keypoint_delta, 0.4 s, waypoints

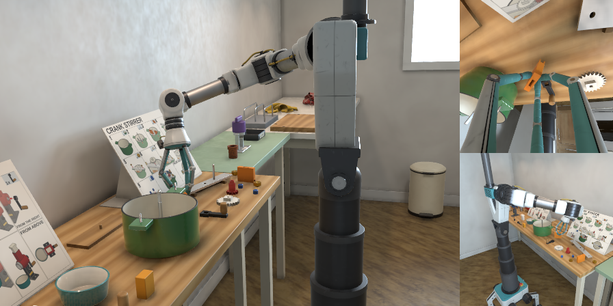R -162 479 1423, 11 94 -33, 95 0 30, 9, tips 0 -16 199, 5 6 197, -5 6 197. Base. Camera 542, -1 24 97, 100 4 0

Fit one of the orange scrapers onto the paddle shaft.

R499394481501500503492500498t500520494i490483493m510483493 B500500500
